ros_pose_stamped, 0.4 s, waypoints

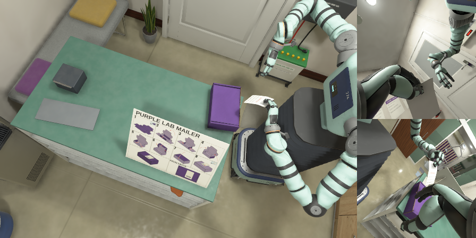R 348 -173 1063, 10 0 -100, 17 98 2, 60, tips 13 3 104, 18 75 105, 3 75 105. L 354 47 1114, 23 -85 -47, -12 46 -88, 0, tips 13 -36 104, 17 -46 104, 4 -44 105. Base. Camera 751 610 2101, -1 -39 -92, -99 -15 8
right_pose: {position: {x: 0.3481, y: -0.1733, z: 1.0631}, orientation: {x: 0.087, y: 0.995, z: 0.005, w: 0.049}}
right_gripper: {position: 0.0602}
right_thumb: {thumb_x: 0.0127, thumb_y: 0.0026, thumb_z: 0.1044}
right_index: {index_x: 0.0177, index_y: 0.0755, index_z: 0.1052}
right_middle: {middle_x: 0.0034, middle_y: 0.0754, middle_z: 0.1053}
left_pose: {position: {x: 0.3537, y: 0.0472, z: 1.1143}, orientation: {x: -0.113, y: 0.851, z: -0.509, w: 0.069}}
left_gripper: {position: 0.0000}
left_thumb: {thumb_x: 0.0131, thumb_y: -0.0365, thumb_z: 0.1039}
left_index: {index_x: 0.0174, index_y: -0.0461, index_z: 0.1045}
left_middle: {middle_x: 0.0041, middle_y: -0.0442, middle_z: 0.1053}
base: {forward: 0.0000, left: 0.0000, turn_left: 0.000}

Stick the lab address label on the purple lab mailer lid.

right_pose: {position: {x: 0.3876, y: -0.1656, z: 1.0639}, orientation: {x: 0.070, y: 0.996, z: 0.009, w: 0.053}}
right_gripper: {position: 0.0531}
right_thumb: {thumb_x: 0.0127, thumb_y: 0.0106, thumb_z: 0.1044}
right_index: {index_x: 0.0177, index_y: 0.0705, index_z: 0.1052}
right_middle: {middle_x: 0.0034, middle_y: 0.0734, middle_z: 0.1053}
left_pose: {position: {x: 0.3707, y: 0.0378, z: 1.1047}, orientation: {x: -0.160, y: 0.831, z: -0.525, w: 0.091}}
left_thumb: {thumb_x: 0.0139, thumb_y: -0.0436, thumb_z: 0.1013}
left_index: {index_x: 0.0170, index_y: -0.0405, index_z: 0.1021}
left_middle: {middle_x: 0.0036, middle_y: -0.0397, middle_z: 0.1030}
base: {forward: 0.0001, left: -0.0001, turn_left: 0.000}
